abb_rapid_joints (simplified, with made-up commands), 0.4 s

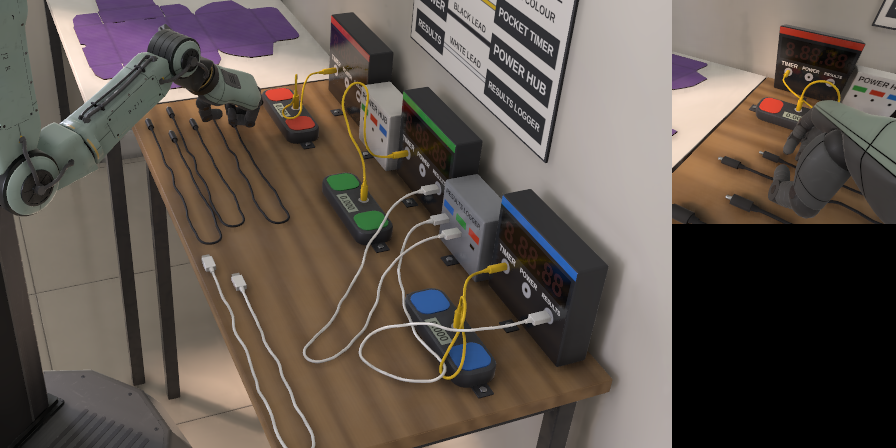R joints -78 -6 117 -1 -68 40, 145 484 810, -33 28 -90, 69 73 -2, 9, tips 23 36 129, 24 76 130, 8 52 90, -13 48 79. Torso joints 620. Base. Camera 1005 -902 1702, -34 75 -57, 90 43 4
MoveAbsJ [-78.0,-6.4,117.0,-0.7,-67.7,40.3], v10, fine, tool0;
g_MoveTo 8.8;
Set_thumb [22.6,36.5,128.8];
Set_index [23.6,76.2,130.4];
Set_middle [8.4,52.5,89.9];
Set_ring [-13.2,48.0,79.3];
Set_torso [619.9];
Set_base [0.0,0.0,0.0];

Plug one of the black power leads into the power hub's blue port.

MoveAbsJ [-79.0,-2.6,109.3,-1.1,-67.1,43.9], v150, fine, tool0;
g_MoveTo 8.6;
Set_thumb [22.0,36.0,129.4];
Set_index [23.6,76.3,130.3];
Set_middle [8.4,52.6,89.9];
Set_ring [-13.2,48.0,79.4];
Set_base [-0.1,0.0,0.0];
